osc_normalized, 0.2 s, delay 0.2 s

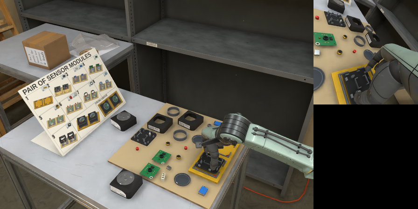R 523 -71 57, 0 0 -100, 47 -88 0, 43, tips 19 14 149, 19 97 150, 8 54 76, -14 51 68. Base. Camera 416 696 829, 30 -76 -58, -94 -34 -3

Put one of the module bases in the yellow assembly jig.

[0.006, 0.001, -0.013, 0.000, 0.000, 0.000, 0.52, 0.000, 0.000, 0.000, 0.000, 0.000, 0.000, 0.000, 0.000, 0.000, 0.000, 0.000, 0.000, 0.000, 0.000, 0.000]
